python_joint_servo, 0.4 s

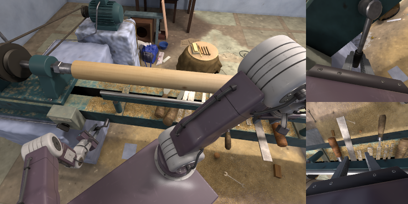R joints 108 21 113 12 29 -74, -46 -595 997, 0 -32 -95, 69 69 -24, 50. L joints -6 98 83 144 63 -53, 533 -4 693, 65 -60 -47, -69 -20 -70, 22. Torso joints 673. Camera -4 -46 1574, 45 -34 -83, -60 -80 0
right.servo_j([1.887, 0.366, 1.970, 0.209, 0.498, -1.299])
right.gripper.move(0.050)
left.servo_j([-0.110, 1.708, 1.457, 2.513, 1.098, -0.922])
left.gripper.move(0.022)
torso.move(0.673)

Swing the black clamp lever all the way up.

left.servo_j([-0.152, 1.635, 1.583, 2.726, 1.195, -1.288])
left.gripper.move(0.016)
